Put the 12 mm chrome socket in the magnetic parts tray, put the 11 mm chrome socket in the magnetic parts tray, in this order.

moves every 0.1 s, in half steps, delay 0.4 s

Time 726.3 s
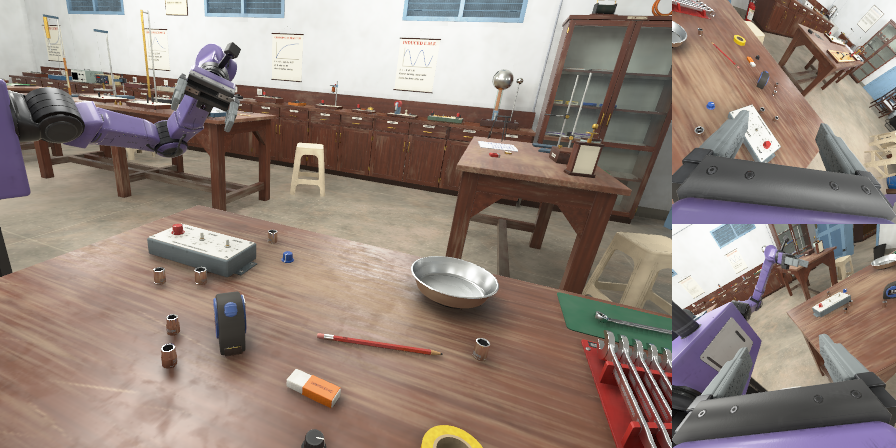C521 R324521345553525581578524442094e216527320 L435524438513544411412464469094e379553529

hold
L497504492502496500500
L493512481504490497500
L486528457508480497500
L477544434511470494500
L471558417515462492500
L467566405517458492460
L467570401517454490460
L467572401517454490460
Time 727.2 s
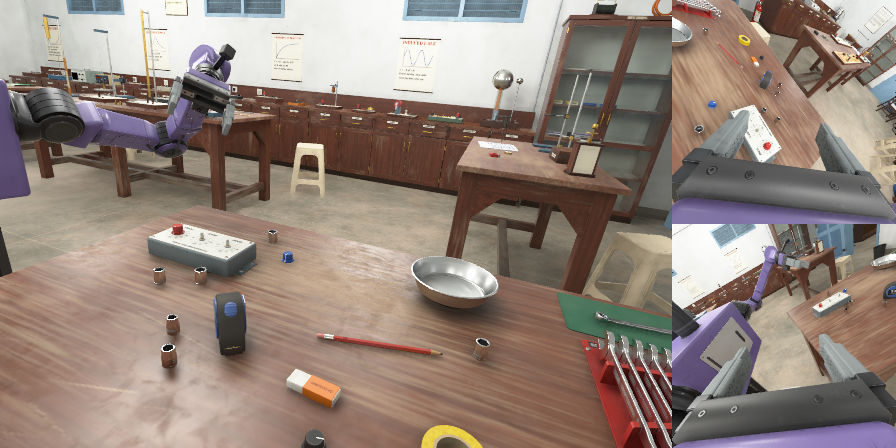C521 R324521345553525581578524442094e216527320 L434527435518546413414466463094e378553529

L469574403517454490500
L469576403517454490500
L471578405517452490500
L476582406517452490500
L480586410517452490500
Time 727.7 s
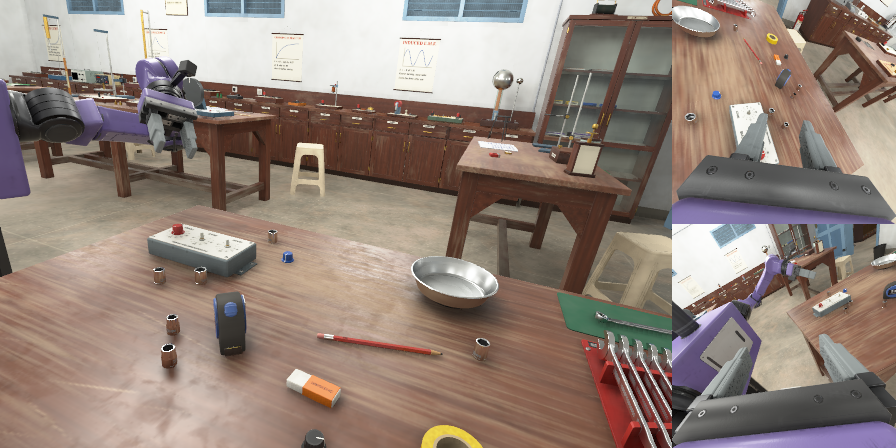C521 R324521345553525581578524442094e216527320 L429540417544554429427476436046e381548529

L487590413517452490500
L496592424515454490500
L504588437515458490500
L510574456511466492500
L513556474509476493500
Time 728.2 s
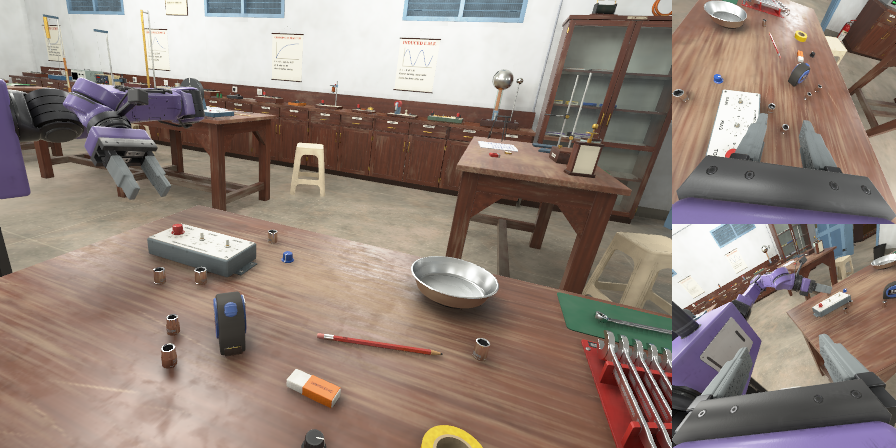C521 R324521345553526581578524442094e216527320 L424555399566558453449489415046e399526511

L513536488505484495500
L507520495504492497500
hold
hold
hold
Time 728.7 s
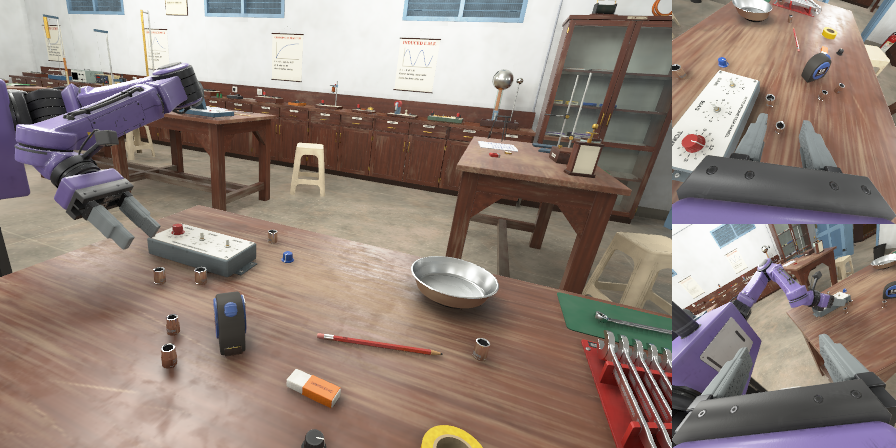C521 R324521345553525581578524442094e216527320 L425570389578557475471499404046e408513480

L502502500
L508514499
L518528498
L526546497
L531556494500500502500
L531556492
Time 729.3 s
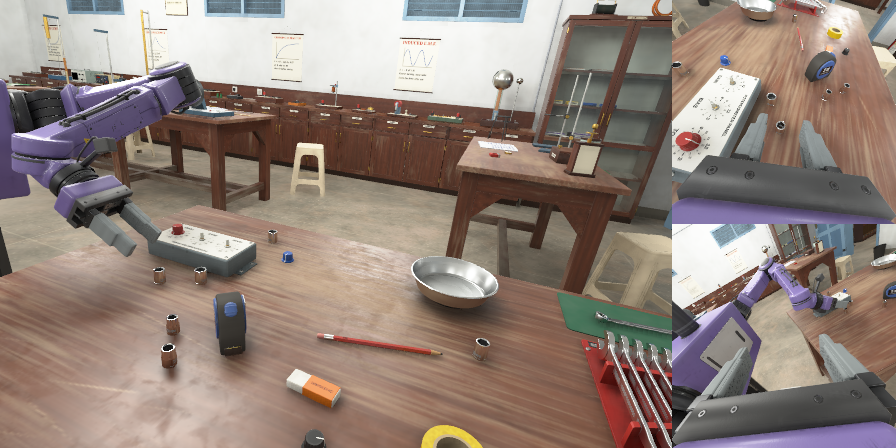C521 R324521345553525581578524442094e216527320 L426572388579557478473500404046e408513475

L527548492
L522536495
L514524496
L508514499
hold
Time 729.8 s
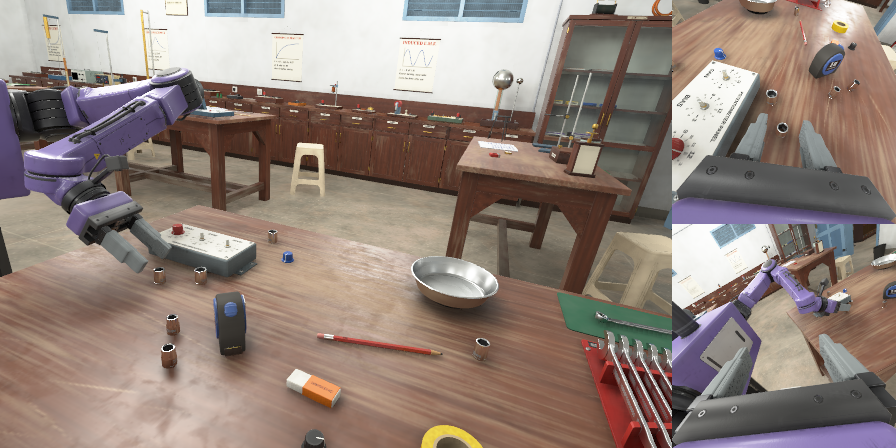C521 R324521345553525581578524442094e216527320 L430580387579558478473500404046e409516474

hold
L500500500500500500460
L500500500500500500460
L500500500500500500471
hold
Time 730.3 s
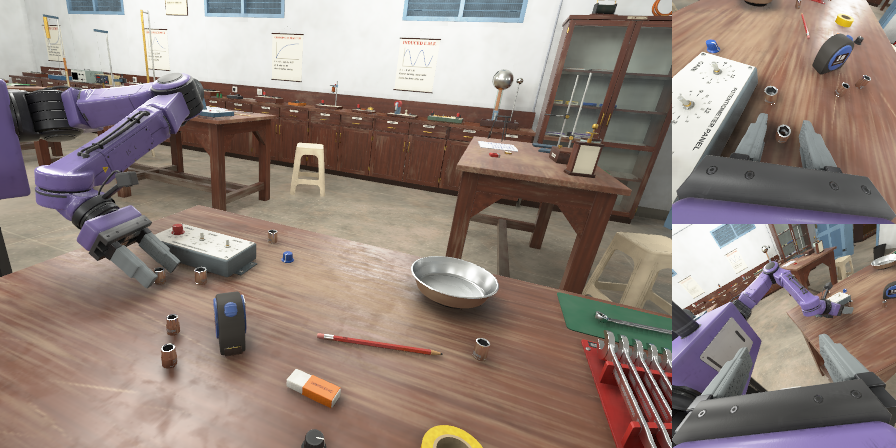C521 R324521345553525581578524442094e216527320 L433585387579558478473500404046e410519473

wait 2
L500482500
L502462500
L510426501
L523400503
L551394505
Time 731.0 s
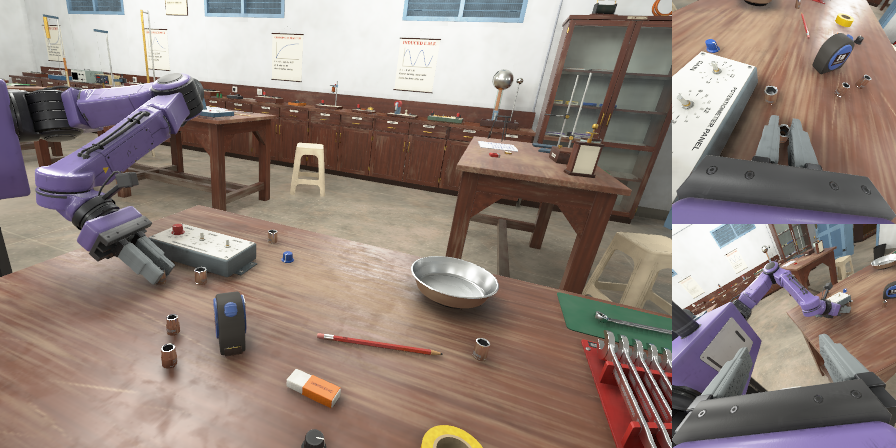C521 R324521345553525581578524442094e216527320 L433585387579558478473500404017e410519473

L582402507500498500500
L612424509
L633446511500496498500
L643464511
L647476513500496498500
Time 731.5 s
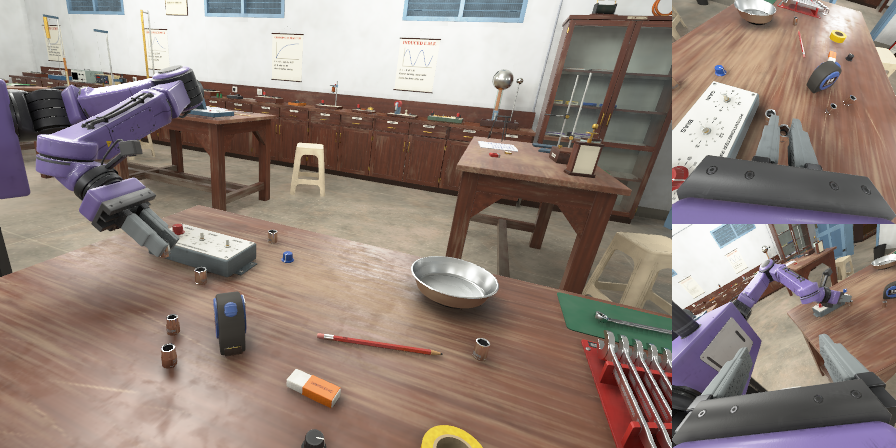C521 R324521345553525581578524442094e216527320 L438570387579558478473500404017e409515477

L649484515
L649490515
L649496515500498498500
L647498513500496498500
L637500512
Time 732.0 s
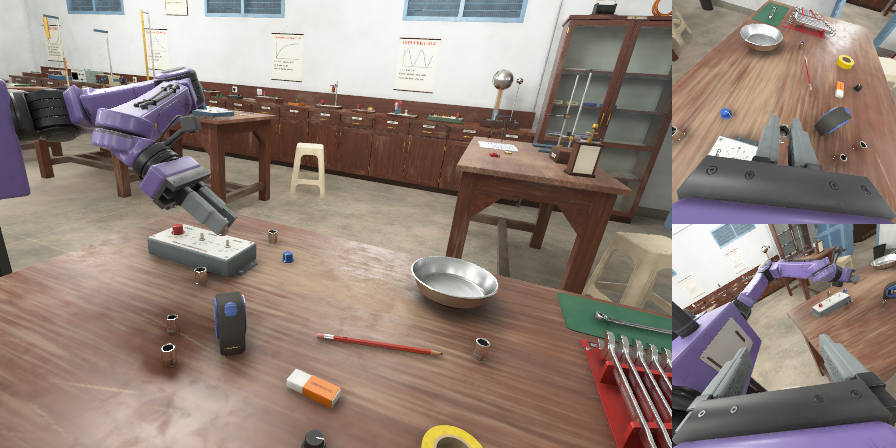C521 R324521345553525581578524442094e216527320 L463561389579558480475500403017e408515482

L622500510
L596502508
L569500505
L541500505
hold
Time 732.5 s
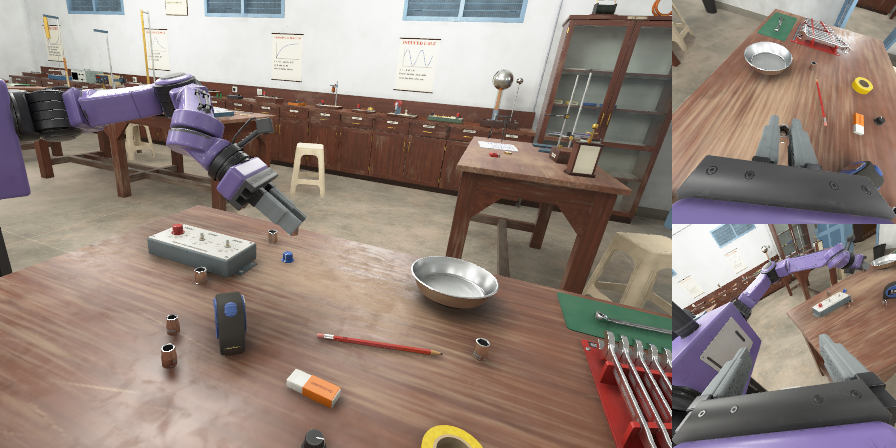C521 R324521345553525581578524442094e216527320 L491560391580558482477501403017e410518476

hold
hold
hold
hold
L499500504500498500500 B501500499
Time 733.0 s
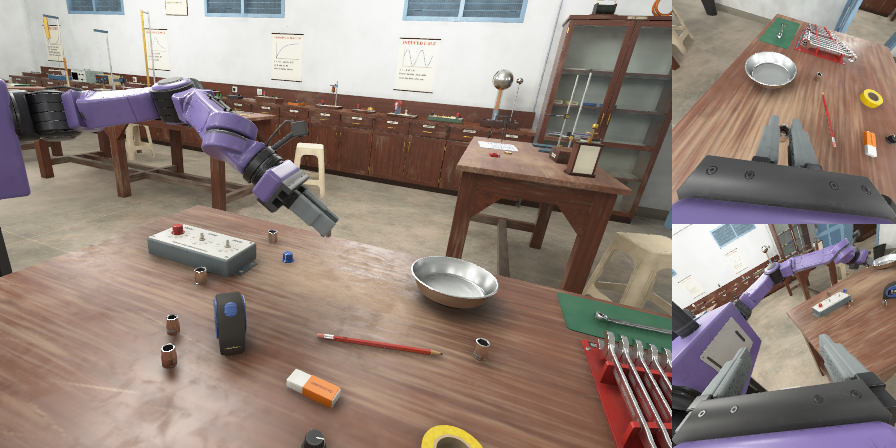C521 R324521345553525581578524442094e216527320 L502560392580557482478500403017e410521470

R498500500 L497500508 B502500497
R496500499 L496500515 B503500495
R494500497500502500500 L494500519500498500500 B504500492
R491500495 L494500527 B506500490
R489500495500504500500 L493500535500496500500 B508500488
R491500495 L493500548 B509500486
R491500497 L493500558500494500500e497508555 B509500484
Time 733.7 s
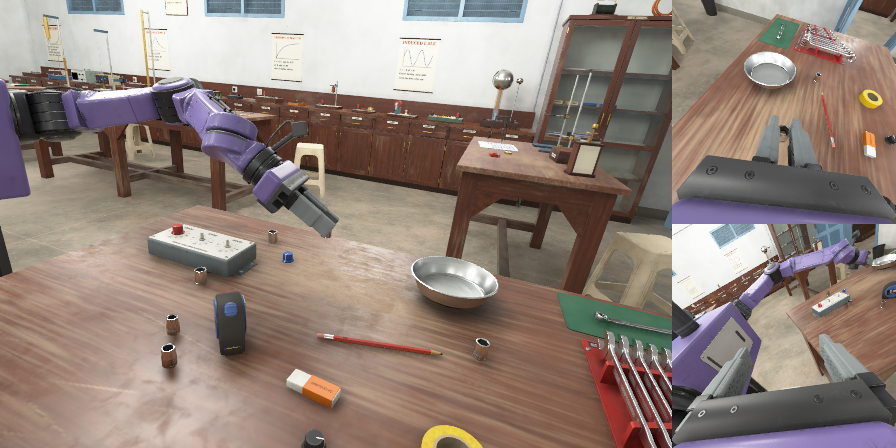C521 R324521344553525581577524441094e216528320 L502560391580557482478500403017e411521470

R491500497500502500500 L491500568500494500500 B510500483
R492500499 L491498581500492500500 B512500481
R493500497500502500500 L491500589500490500500 B513500479
R493500497500502500500 L492502596500490502500 B513500478
R493500497 L491502603500490502500 B514500477
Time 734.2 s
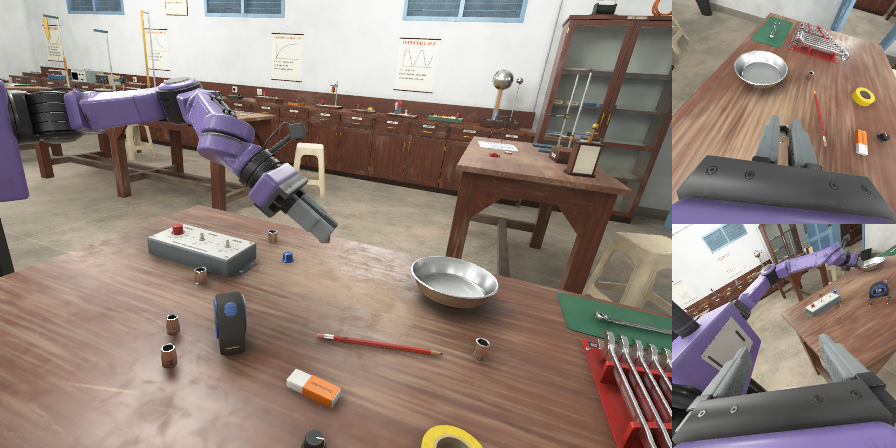C521 R320521339558525577573524437094e211529322 L502560386580557480475500403017e415520469

R492498500500502500500 L490498612500488500500 B515500476
R494500500500502500500 L492500618500488500500 B515500475
L493502622500486500500 B515500475
R498500499 L494500627500486500500 B516500475
L493500630500486500500 B516500474
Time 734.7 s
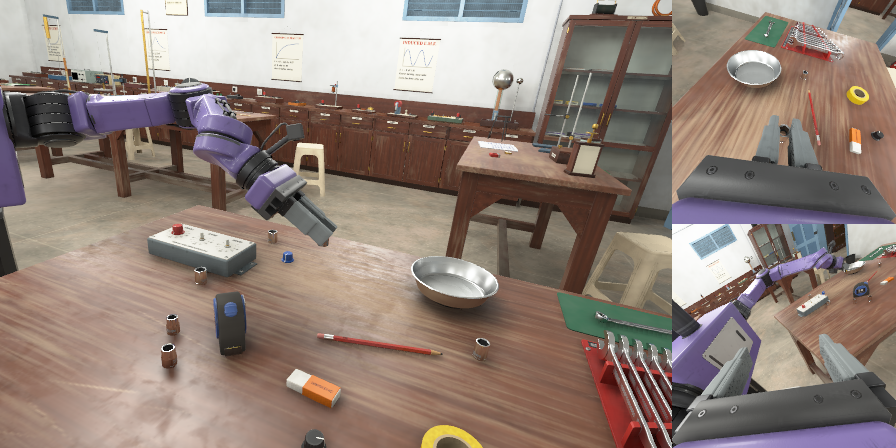C521 R316521332565525572568524431094e206530324 L501560382579557478474500404017e420523469

R497500499 L494502631501486502500 B516500474
L493502630501486502500 B515500474
L494500631500486500500 B515500475
R500498500 L494500631502486499500 B515500476
R503498501 L496502630502486499500e448556576 B515500477
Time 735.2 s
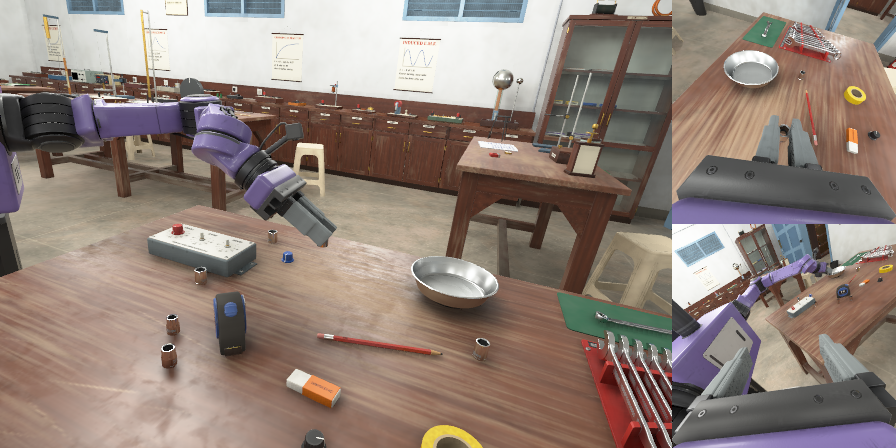C521 R311521323571525565561524424094e201530326 L501560381579557478473500404017e424529470

L497502628502486499500 B514500478
R504500500 L497502623500486500500 B513500479
R503500501 L497500619500486500500 B512500480
R503500501 L497498611500488500500 B511500482
R504500500500498500500 L498500605501488502500 B510500484
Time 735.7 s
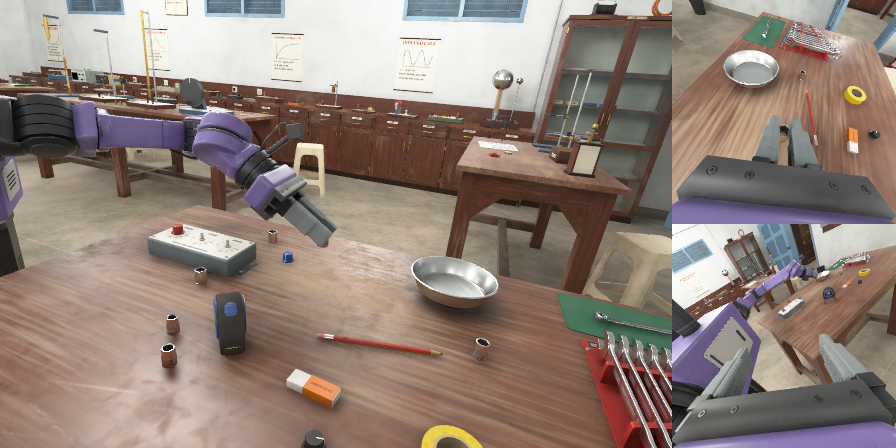C521 R306521316577525559554524419094e197530328 L501560381579557478473500404017e424541470

R507500501 L497500597501490502500 B509500486
R507500501 L498500588500490500500 B508500487
R507500501500498500500 L497500577502490499500 B507500489
R507500500500498500500 L499500567 B505500492
R510500501500496500500 L499500558500492500500 B504500494
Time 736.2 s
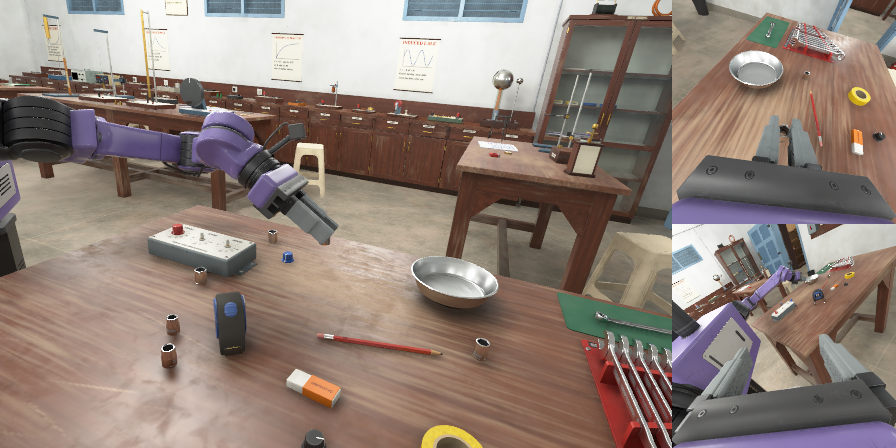C521 R303521310581525553548524416094e194530330 L502560384579557479474500403017e421550468

R510500501 L501500548500494500500
R512500500 L501500537 B501500499
R510500501500498500500 L502500527500496500500
R507500500500498500500 L501498521
R507500500 L501500513
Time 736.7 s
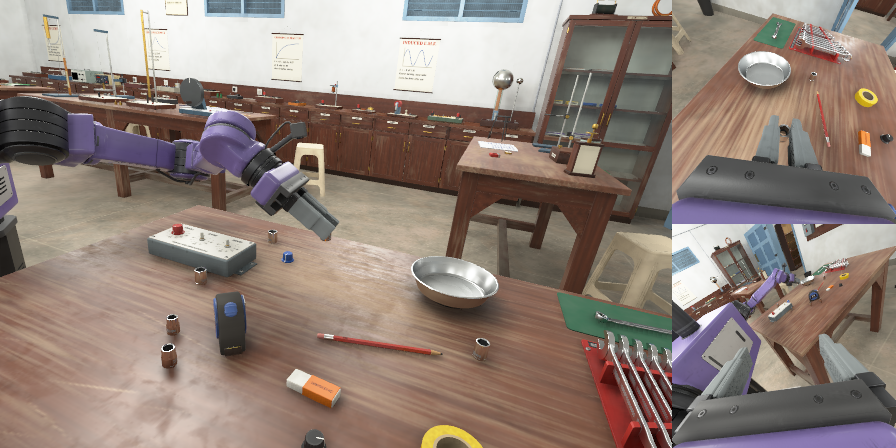C521 R302521307582525552547524415094e194529329 L502560388580557481476500403017e416554467

R504500500
hold
hold
hold
hold
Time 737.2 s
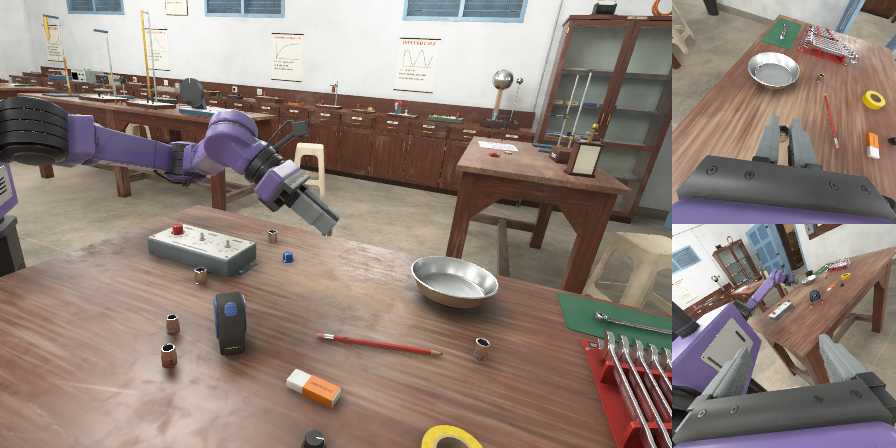C521 R303521307581525553548524415094e195528328 L503560393580557482479500402017e414556469

L517500501
L538500501500498500500
L572502504
L603504504500496500500
L627506506500494500500
L640506507
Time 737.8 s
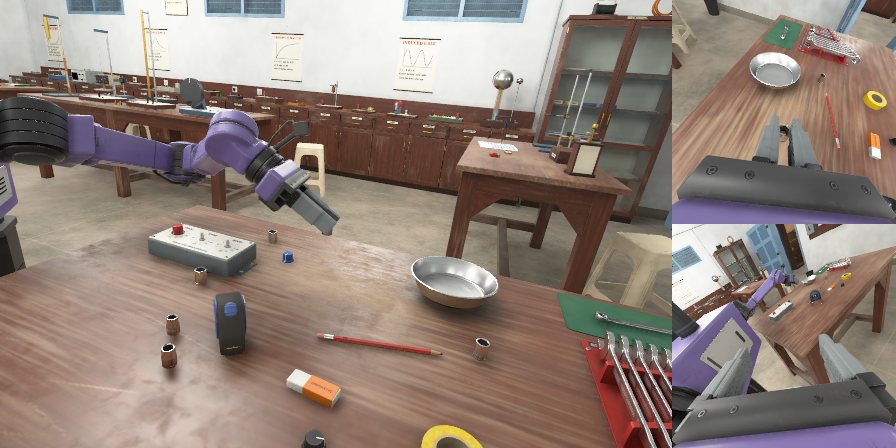C521 R304521307581525553548524416094e195528327 L503560394580557483479500402017e414556469

L644510507499494498500
L645512509499494498500
L644516507501494497500
L641522509501494497500
L626528508501494497500
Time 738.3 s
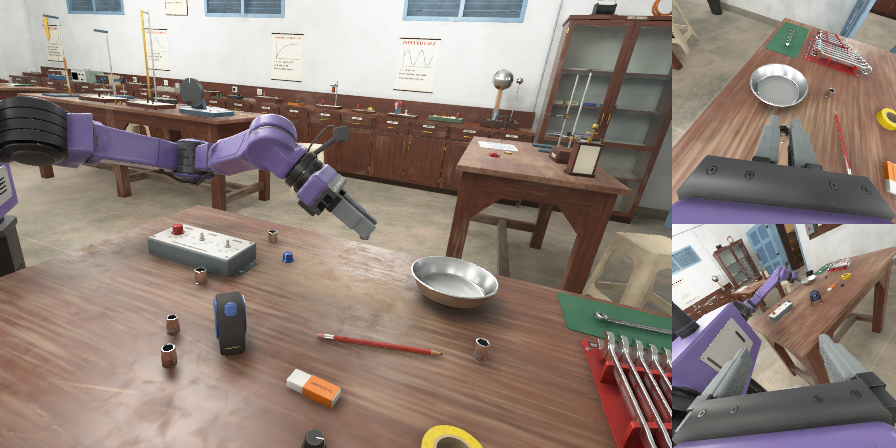C521 R304521307581525553548524416094e195528327 L522561395580558485481500402017e422552462

L608532510
L577530508
L546526507501496497500
L524516504
hold
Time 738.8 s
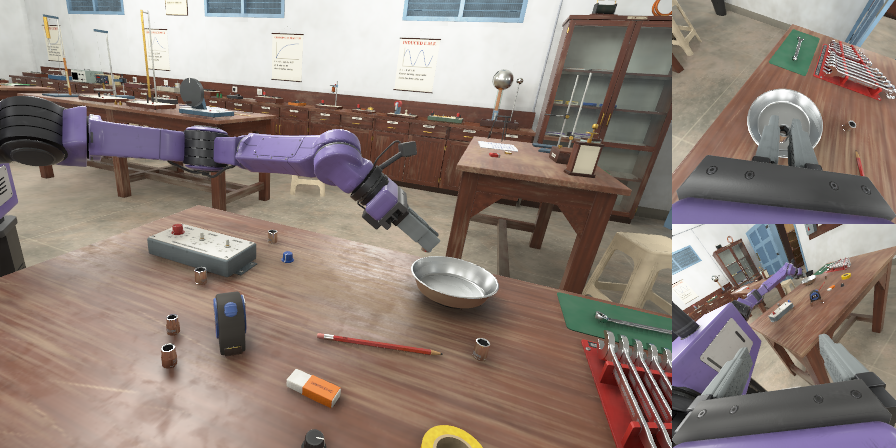C521 R304521307581525553548524416094e195528327 L547565395580558487484500401017e434541447

hold
hold
hold
hold
L501514502
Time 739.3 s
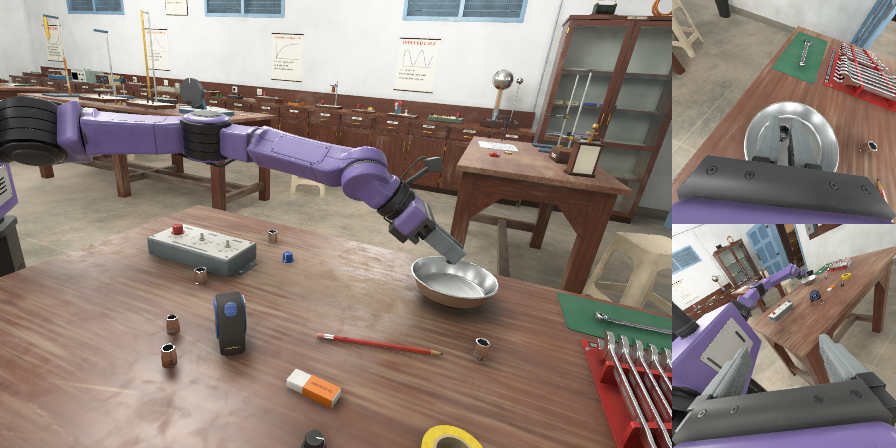C521 R304521307581525553548524416094e195528327 L559571396581557489487500401017e438534436

L501528502
L503542501
L503546501498502501500
L502544499
L499538498
L499528498
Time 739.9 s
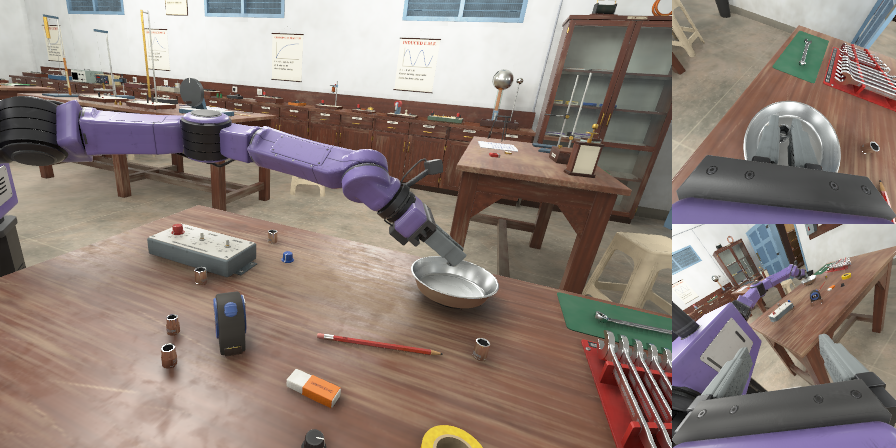C521 R304521307581525553548524416094e195528327 L559572396581557490487500401017e438534436

L498520501
hold
L500504500500500500515
L500502500500500500511
hold
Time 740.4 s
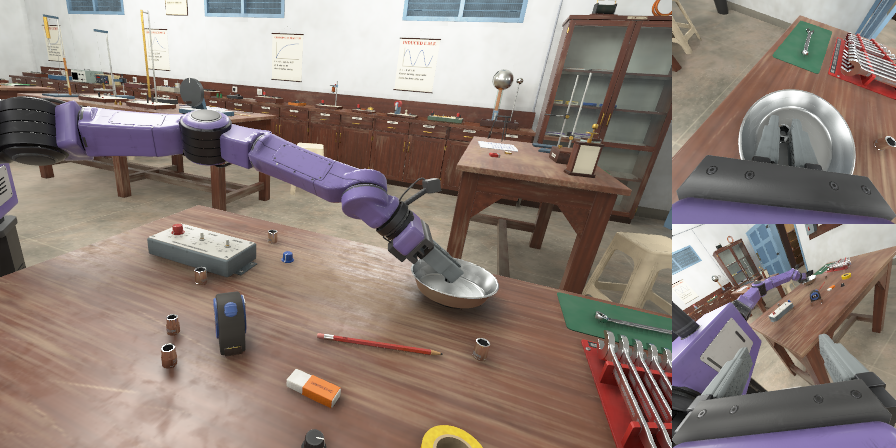C521 R304521307581525553548524416094e195528327 L560580396581558489486500401017e439534434

hold
hold
hold
L499480498
L495460496
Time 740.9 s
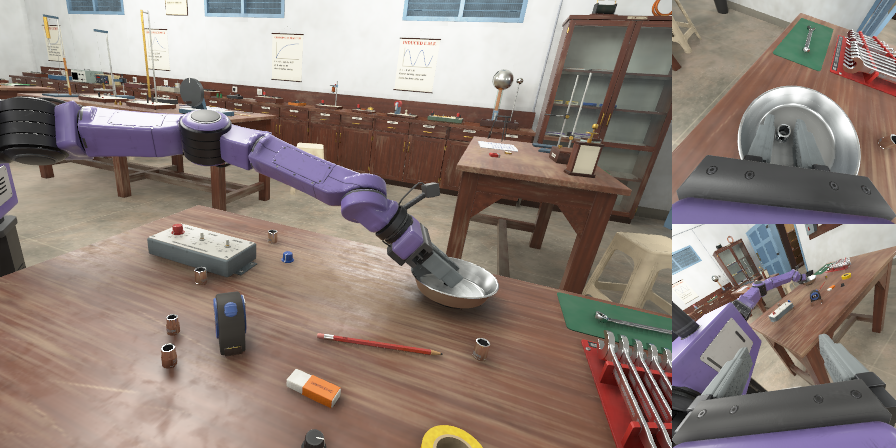C521 R304521307581525553548524416094e195528327 L560582396581558489486500401028e439534433

L479428489
L457406479
L427402464500504500500
L401408452500510500514
L383424442502516499500
L371438437502522499500e466552560
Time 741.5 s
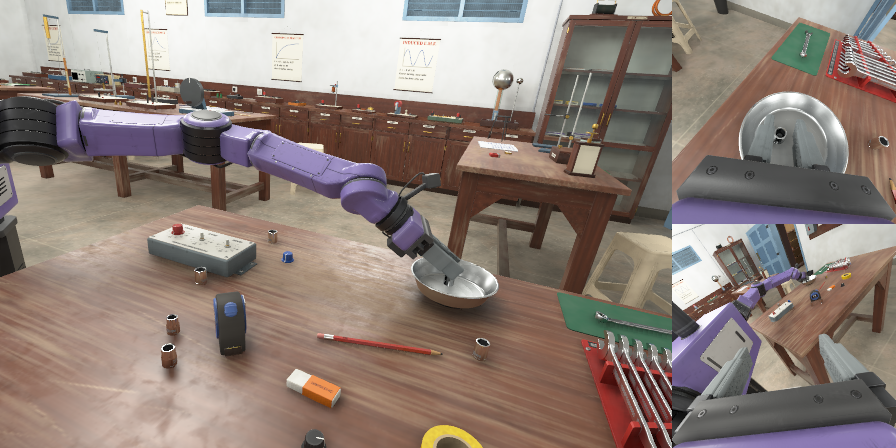C521 R304521307581525553548524416094e195528327 L558576395581558488486500401028e438534435

L367452433502524499500e466542553
L361464432500526500500e468534547
L359472428500526500500
L356480427501528502500
L355488426501528502500
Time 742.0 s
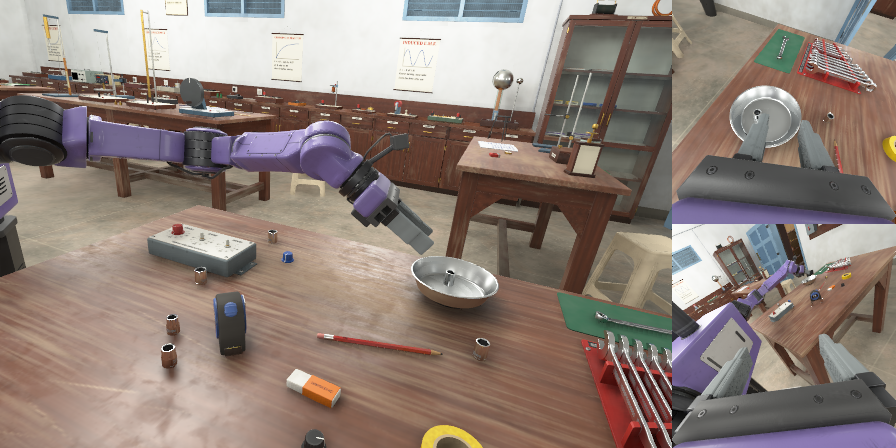C521 R304521307581525553548524416094e195528327 L541562387580558483479500402042e433543448

L355492426502528503500
L355496426502528503500
L355500426502528503500
L355508426501528502500
L354512427501528502500
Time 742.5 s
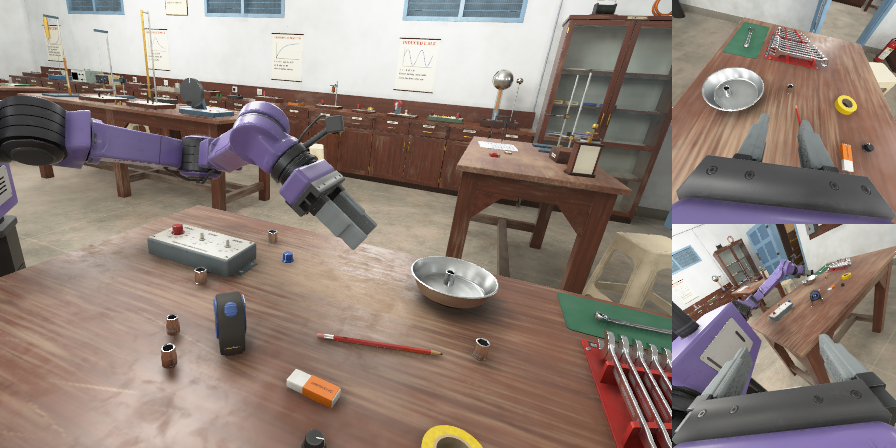C521 R304521307581525553548524416094e195527327 L512556372575558468461500408042e427549456

L354518427501530502500
L354524427502530503500
L355534428500530504500
L360546430500528504500
L376560441501526502500
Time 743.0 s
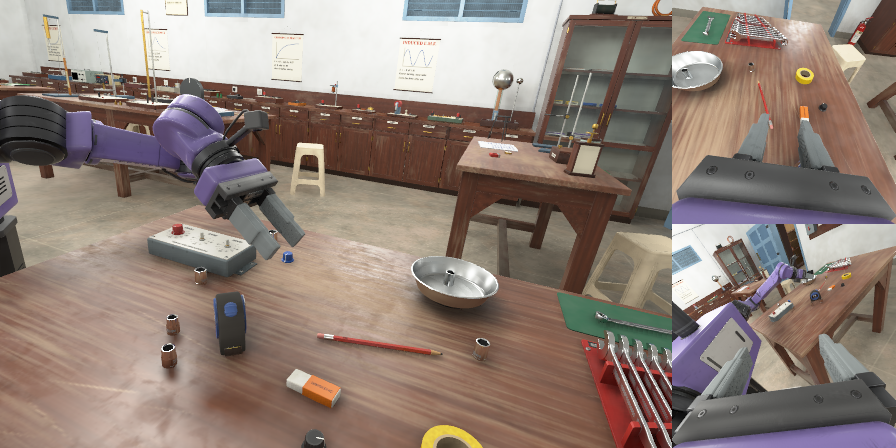C521 R304521307581525553548524416094e195527327 L484556358568558456445501416042e425551459

L400570453501524502500
L430570469501520502500
L459558482
L481538492499508503500
hold
